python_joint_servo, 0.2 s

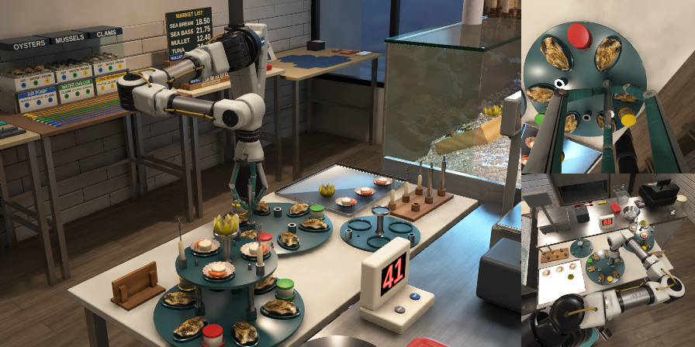R joints 106 122 -110 112 -101 87 13, 204 -572 91, -1 0 -100, -92 38 1, 8, tips 0 -12 198, 9 5 199, -8 4 199. Torso joints 480. Base. Camera 763 -2118 820, -30 88 -36, 95 31 -2
arm.servo_j([1.846, 2.131, -1.918, 1.946, -1.755, 1.526, 0.235])
arm.gripper.move(0.008)
arm.move_thumb(0.000, -0.012, 0.198)
arm.move_index(0.009, 0.005, 0.199)
arm.move_middle(-0.008, 0.004, 0.199)
torso.move(0.480)
base.move(0.000, 0.000, 0.000)

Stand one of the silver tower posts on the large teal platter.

arm.servo_j([1.844, 2.129, -1.933, 1.941, -1.759, 1.510, 0.235])
arm.gripper.move(0.000)
arm.move_thumb(0.000, 0.001, 0.193)
arm.move_index(-0.010, -0.005, 0.191)
arm.move_middle(0.010, -0.006, 0.190)
